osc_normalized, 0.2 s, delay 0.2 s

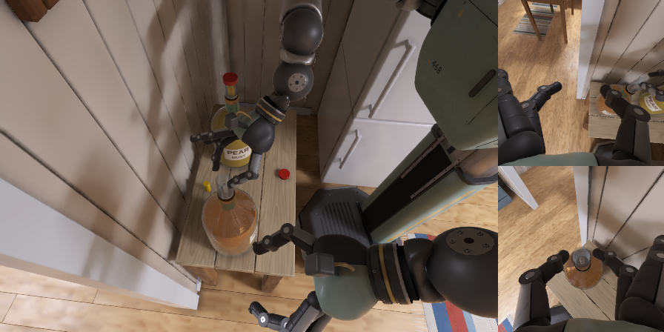R 635 119 411, 62 42 -67, 57 -82 1, 36, tips 0 -28 145, 23 103 129, 0 26 146, -23 103 129. L 587 348 506, 81 -14 -57, -17 -99 0, 60, tips 0 40 145, 23 -102 129, 0 -38 146, -23 -103 129. Base. Camera 612 402 888, -5 -53 -85, -100 10 0

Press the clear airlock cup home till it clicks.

[-0.001, -0.003, 0.000, 0.000, 0.000, 0.000, 0.66, 0.000, 0.017, 0.000, 0.000, 0.000, 0.000, 0.000, -0.019, 0.000, 0.000, 0.000, 0.000, 0.000, 0.000, 0.000, 0.000, 0.000, 0.000, 0.03, 0.000, 0.000, 0.000, 0.000, 0.000, 0.000, 0.000, 0.000, 0.000, 0.000, 0.000, 0.000, 0.000, 0.000, 0.000]
